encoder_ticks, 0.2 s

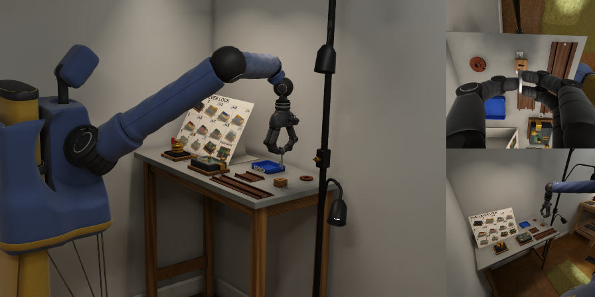R joints 139 38 -136 93 -77 35 -46, 797 -380 998, 1 0 -100, -100 -1 -1, 0, tips 0 -13 158, 15 10 159, -15 10 159. Torso joints 466. Base. Camera -837 -2288 1658, 56 79 -25, 82 -57 1
3627,2481,502,3106,1174,2447,1519,0,0,-13,158,15,10,159,-15,10,159,466,0,0,2048

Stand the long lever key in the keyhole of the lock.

3642,2469,503,3111,1171,2462,1529,0,0,-8,155,15,6,157,-15,7,157,466,0,0,2048
